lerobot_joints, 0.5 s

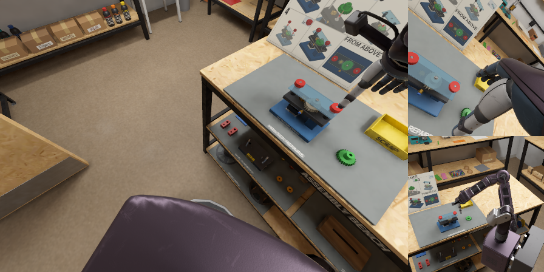R joints 147 37 -135 123 88 -75 108, 457 -172 216, 0 0 -100, 83 -56 0, 81, tips 13 -10 103, 18 89 104, 3 90 105, -11 90 102, -24 88 86. Torso joints 604. Base. Head 24 61. Camera 112 25 467, 44 19 -87, 40 -92 0
{"j1.pos": 147.3, "j2.pos": 36.7, "j3.pos": -135.1, "j4.pos": 123.3, "j5.pos": 88.1, "j6.pos": -74.5, "j7.pos": 108.1, "grip.pos": 100, "thumb_x.pos": 12.6, "thumb_y.pos": -10.4, "thumb_z.pos": 103.3, "index_x.pos": 17.7, "index_y.pos": 89.1, "index_z.pos": 104.2, "middle_x.pos": 3.3, "middle_y.pos": 89.7, "middle_z.pos": 105.3, "ring_x.pos": -10.5, "ring_y.pos": 90.0, "ring_z.pos": 102.1, "little_x.pos": -23.7, "little_y.pos": 87.9, "little_z.pos": 85.7, "t1.pos": 604.0, "forward.pos": 0.0, "left.pos": 0.0, "turn_left.pos": 0.0, "pan.pos": 23.5, "tilt.pos": 61.0}

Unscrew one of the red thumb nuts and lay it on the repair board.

{"j1.pos": 147.4, "j2.pos": 36.9, "j3.pos": -135.2, "j4.pos": 123.5, "j5.pos": 88.0, "j6.pos": -74.5, "j7.pos": 108.1, "grip.pos": 100, "thumb_x.pos": 12.5, "thumb_y.pos": -10.3, "thumb_z.pos": 103.3, "index_x.pos": 17.8, "index_y.pos": 89.0, "index_z.pos": 104.3, "middle_x.pos": 3.3, "middle_y.pos": 89.6, "middle_z.pos": 105.3, "ring_x.pos": -10.6, "ring_y.pos": 89.9, "ring_z.pos": 102.2, "little_x.pos": -23.7, "little_y.pos": 87.8, "little_z.pos": 85.8, "t1.pos": 604.0, "forward.pos": 15.6, "left.pos": 14.1, "turn_left.pos": 4.7, "pan.pos": 23.5, "tilt.pos": 61.0}
